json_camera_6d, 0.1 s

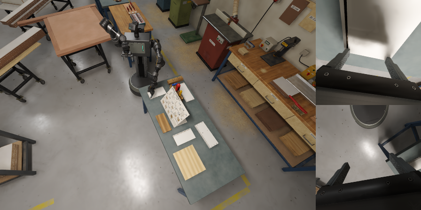R -391 -593 1727, -3 48 88, 100 2 3, 110. L -119 -145 1831, -32 56 76, 41 81 -42, 98. Base. Camera 1575, 4 -48 -88
{"right": {"position": [-0.391, -0.593, 1.727], "rotation": [-0.001, -0.879, 0.477, 0.999, 0.015, 0.031], "gripper": 0.110}, "left": {"position": [-0.119, -0.145, 1.831], "rotation": [0.854, -0.176, 0.489, 0.408, 0.810, -0.421], "gripper": 0.098}, "base": [0.000, 0.000, 0.000]}

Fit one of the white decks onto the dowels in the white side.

{"right": {"position": [-0.390, -0.591, 1.726], "rotation": [-0.001, -0.880, 0.475, 0.999, 0.016, 0.032], "gripper": 0.110}, "left": {"position": [-0.108, -0.149, 1.846], "rotation": [0.819, -0.252, 0.515, 0.490, 0.775, -0.400], "gripper": 0.098}, "base": [0.000, 0.000, 0.000]}
